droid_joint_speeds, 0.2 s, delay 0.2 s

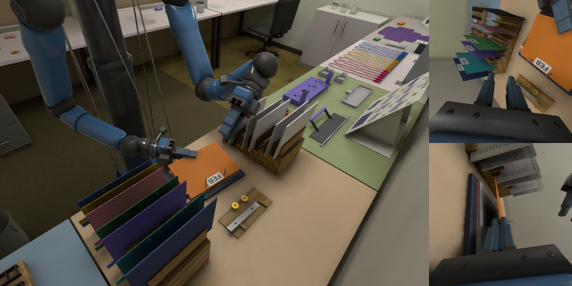R joints -21 -25 109 90 -20 3, 429 -1 56, 75 65 -9, 12 0 99, 4. L joints -3 27 108 54 -108 43, 557 17 239, 13 -78 -61, -10 60 -79, 26. Torso joints 675. Base. Camera 869 -364 656, -50 53 -68, 70 72 5

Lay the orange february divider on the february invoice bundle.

[0.00, 0.00, 0.00, 0.00, 0.00, 0.00, 0.72, 0.00, 0.00, 0.00, 0.00, 0.00, 0.00, 0.73, 0.000, 0.000, 0.000, 0.00]
